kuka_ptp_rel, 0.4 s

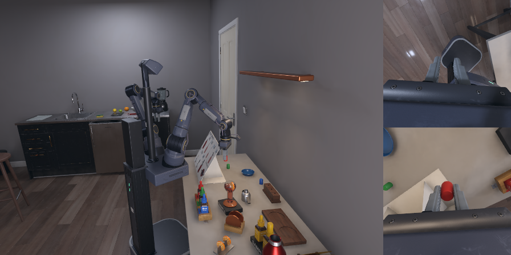R joints -38 40 -101 116 36 58 -14, 302 -417 204, 0 0 -100, -87 -49 -1, 23. L joints 33 -17 1 111 -17 75 0, 241 410 328, 1 0 -100, 50 -87 0, 25. Torso joints 576. Base. Camera -708 -1471 808, 56 79 -26, 81 -59 -4

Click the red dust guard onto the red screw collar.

R: PTP_REL {A1 -0.94, A2 -5.18, A3 -15.73, A4 7.38, A5 -3.22, A6 -1.54, A7 -4.83}
R: GRIP(0.0)
L: PTP_REL {A1 0.01, A2 0.05, A3 -0.04, A4 0.13, A5 -0.02, A6 -0.18, A7 0.01}
SET_torso({t1 0.9})
